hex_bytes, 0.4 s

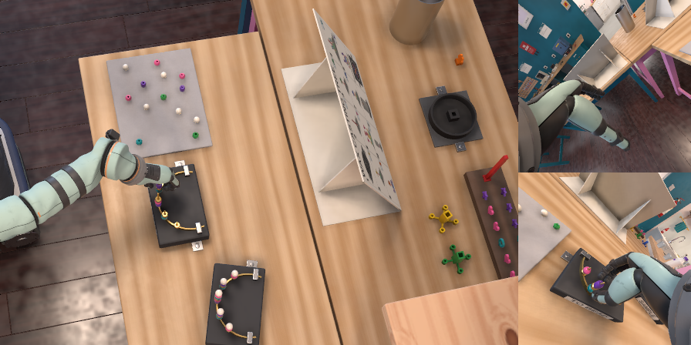R -54 1802 699, 0 100 0, 100 0 3, 22, tips 12 23 104, 20 57 105, 6 58 105. L -310 1559 1345, 0 100 0, -94 0 -34, 81, tips 13 10 103, 18 -89 104, 3 -90 105. Base. Camera 1874, 9 92 38, 100 -9 0

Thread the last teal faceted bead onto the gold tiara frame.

8467E368D8038037F2B777FF7F780C800800800800800800800800800800800800000800800800800800800800800800800800800
